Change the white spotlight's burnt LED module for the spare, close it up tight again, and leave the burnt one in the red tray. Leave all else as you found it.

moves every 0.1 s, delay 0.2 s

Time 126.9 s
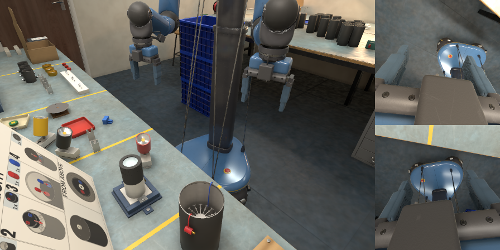C534 R463591463500600501414500551094e480552538 L555581398500600500414500551094e570547472

hold
R497498499500504500500
R492495497499510500500
R482490494499521500500
R472485490498534500500
R465481487497542500500
R462479485496546500500
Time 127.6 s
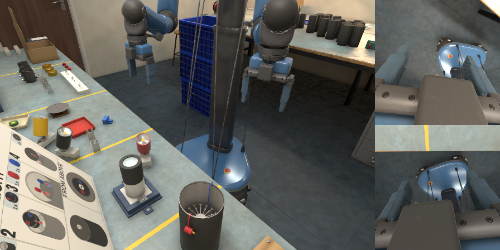C534 R457588461500600499429501571094e478551536 L555581398500600500414500551094e570547472

R461479486496547500500
R461479486497547499500
R461478486497548499500
R462478486497548499500
R462479487498548498500
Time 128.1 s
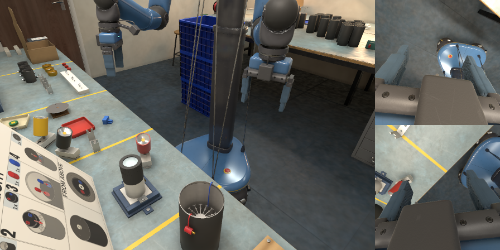C534 R436576453498600494511506599094e469546526 L555581398500600500414500551094e570547472

R461479487498548497500
R461479487500547497500
R462479487502547496500
R464479488502545496500
R468481489502542497500
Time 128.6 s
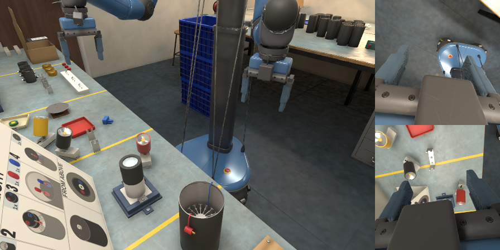C534 R414565445497600496586504551094e456534514 L555581398500600500414500551094e570547472

R477489492502534499500
R488499496501523500500
R495503499500513500500
hold
hold
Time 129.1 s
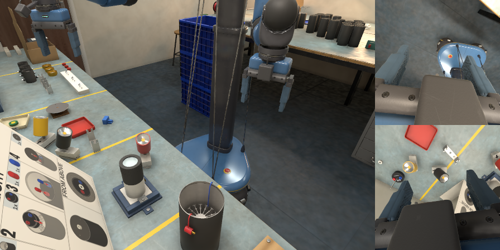C534 R401559441500600500599500490094e445519505 L554581397500600500414500551094e570547472

hold
hold
B501498504
B502495513
B505489525
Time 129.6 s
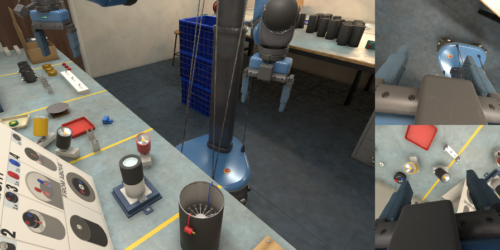C534 R401560441500600500599500488094e445519505 L555581398500600500414500551094e570547472

B507484537
B510479548
B512476558
B514472565
B515471570
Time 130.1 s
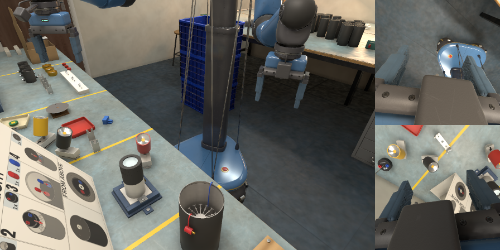C534 R411559420500600500600500504094e444519491 L569581402500600500407500536094e573547478

B515470573
B515469574
B515470573
B515472569
B513474564
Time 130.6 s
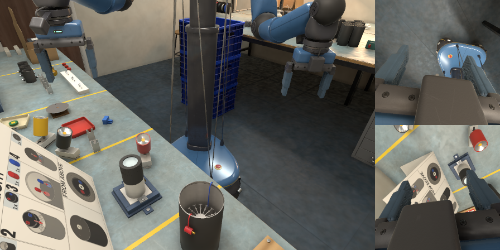C534 R432560392500600500596500529094e446519471 L590581414500600500401500512094e575547487

B511476556
B509480546
B507485535
B505491524
B502496512
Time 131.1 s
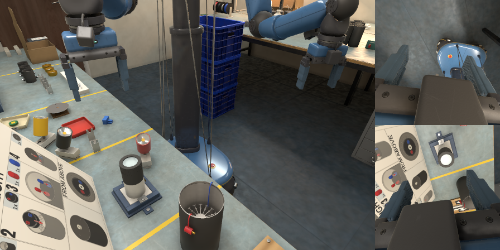C534 R457560371500600500586500550094e453519449 L606581428500600500401500489094e574547498

hold
hold
hold
hold
L499499500
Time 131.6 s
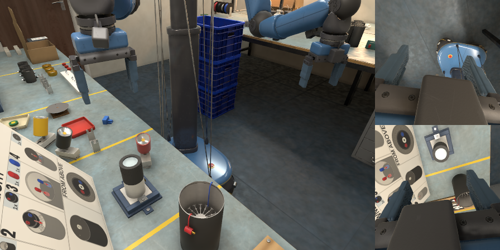C534 R461559370500600500585500552094e455519447 L608581430500600500401500487094e574547498

hold
hold
hold
hold
R500501501 L500502501
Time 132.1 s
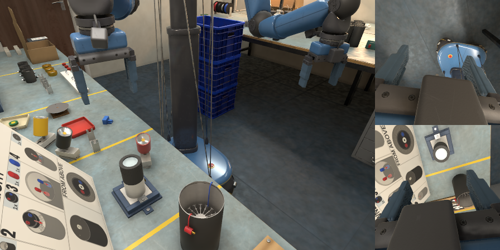C534 R460560369500600500585500552094e455519447 L608581430500600500401500487094e574547498

R500507500e500507500 L500507500e500507500
R500514500e500514500 L500513500e500514499
R500519500e500519500 L500518500e500519500
R500523500e500521501 L500522500e500520501
R500524500e500521501 L500524500e499521501
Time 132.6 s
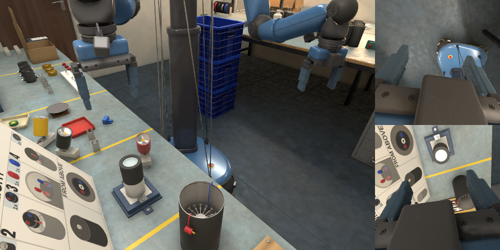C534 R460564370500600500585500552094e455522447 L608585431500600500401500487094e574550499

R500521500e500520500 L500522500e500520500
R500518500e500520500 L500519501e500520500
R500518501e500520500 L500518501e500520500
R500520501e500520500 L500519500e500520500
R500520500e500520500 L500520500e500520500
